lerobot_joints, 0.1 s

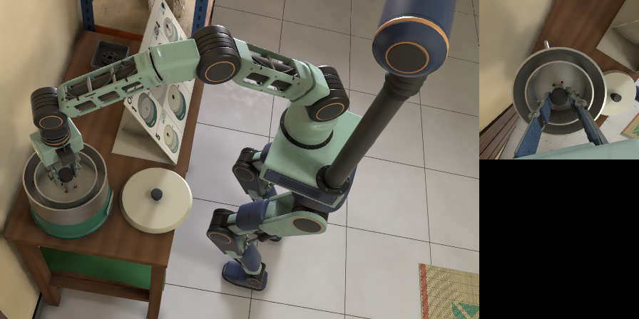R joints -35 52 1 61 -1 66 69, 548 374 172, -1 0 -100, -55 -84 0, 36. Torso joints 335. Base. Camera 122 874 1375, 3 -52 -86, -93 -33 17
{"j1.pos": -35.1, "j2.pos": 52.5, "j3.pos": 1.2, "j4.pos": 61.3, "j5.pos": -0.8, "j6.pos": 66.4, "j7.pos": 69.5, "grip.pos": 26, "t1.pos": 334.9, "forward.pos": 0.0, "left.pos": 0.0, "turn_left.pos": 0.0}

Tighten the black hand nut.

{"j1.pos": -38.4, "j2.pos": 52.6, "j3.pos": -5.0, "j4.pos": 61.3, "j5.pos": 4.0, "j6.pos": 66.4, "j7.pos": 95.1, "grip.pos": 0, "t1.pos": 334.9, "forward.pos": -0.1, "left.pos": -0.1, "turn_left.pos": 0.0}
